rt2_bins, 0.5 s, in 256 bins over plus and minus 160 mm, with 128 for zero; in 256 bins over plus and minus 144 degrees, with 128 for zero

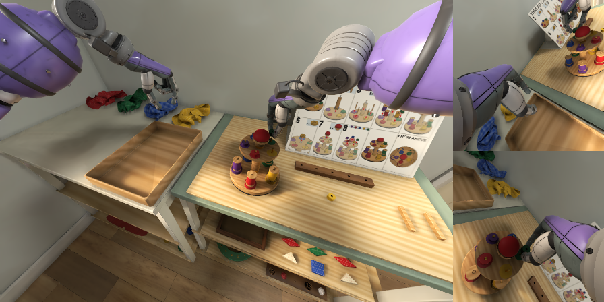R 569 20 183, 0 0 -100, 87 49 0, 7, tips 16 32 124, 16 63 125, 7 45 64, -11 42 58. L 535 344 231, 0 -1 -100, -86 51 0, 18, tips 15 -24 124, 15 -70 125, 6 -43 74, -10 -40 66. Base. Head 20 43. Camera 191 28 436, 69 24 -68, 33 -94 0

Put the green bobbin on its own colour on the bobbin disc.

0 126 127 127 128 128 128 255 128 128 128 128 128 128 128 128 128 128 128 128 128 128 128 128 128 128 210 128 128 128 128 128 128 128 128 128 128 128 128 128 128 128 128 128
